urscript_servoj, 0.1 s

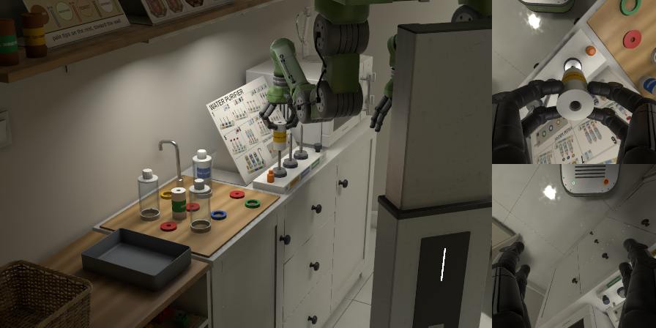R joints -13 -48 85 81 106 164 29, 366 -130 1031, 0 0 -100, 0 100 0, 126, tips 18 -74 147, 18 74 147, -18 74 147, -18 -74 147. L joints 0 -1 56 58 116 151 27, 529 204 994, -1 3 -100, -1 100 3, 26, tips 18 22 130, 18 -19 130, -18 -20 131, -18 21 131. Torso joints 809. Base. Camera -1525 891 1749, 89 -25 -38, -27 -96 -1
servoj([-0.2318, -0.8373, 1.4916, 1.4069, 1.8456, 2.8614, 0.5066]) # right
rq_move(0) # right
set_thumb([0.018, -0.074, 0.147]) # right
set_index([0.018, 0.074, 0.147]) # right
set_middle([-0.018, 0.074, 0.147]) # right
set_ring([-0.018, -0.074, 0.147]) # right
servoj([-0.0022, -0.0158, 0.9723, 1.0182, 2.0187, 2.6305, 0.4783]) # left
rq_move(202) # left
set_thumb([0.018, 0.022, 0.130]) # left
set_index([0.018, -0.019, 0.130]) # left
set_middle([-0.018, -0.020, 0.131]) # left
set_ring([-0.018, 0.021, 0.131]) # left
set_torso([0.809])
set_base([0.000, 0.000, 0.0000])

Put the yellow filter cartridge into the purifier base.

servoj([-0.2315, -0.8557, 1.5272, 1.3858, 1.8585, 2.8477, 0.5192]) # right
servoj([-0.0011, -0.0021, 0.8610, 1.0579, 2.1307, 2.4929, 0.5909]) # left
rq_move(232) # left
set_thumb([0.018, 0.014, 0.126]) # left
set_index([0.018, -0.006, 0.123]) # left
set_middle([-0.018, -0.005, 0.123]) # left
set_ring([-0.018, 0.006, 0.123]) # left
set_torso([0.806])
